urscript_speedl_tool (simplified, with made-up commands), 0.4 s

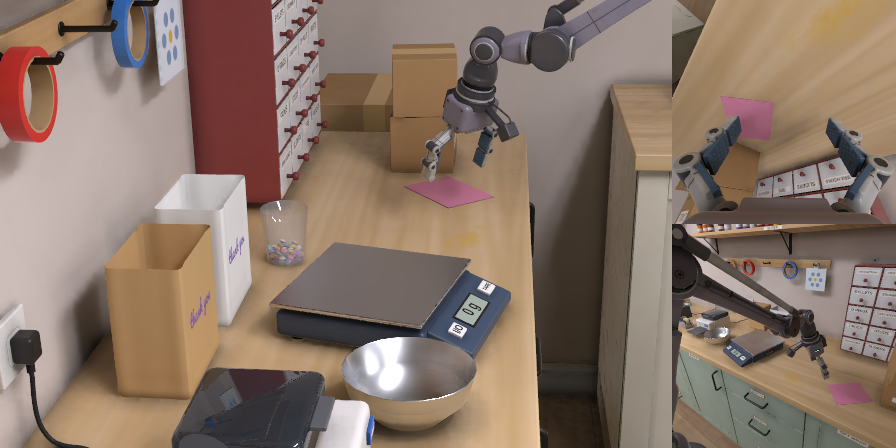R 180 594 1793, -20 95 25, -79 0 -61, 106. Camera 675, -1 36 93, 100 3 0

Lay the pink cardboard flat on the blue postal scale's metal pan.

speedl(in_tool([-0.153, -0.144, 0.091, 0.09, 0.03, 0.25]), a=5)
rq_move(0)
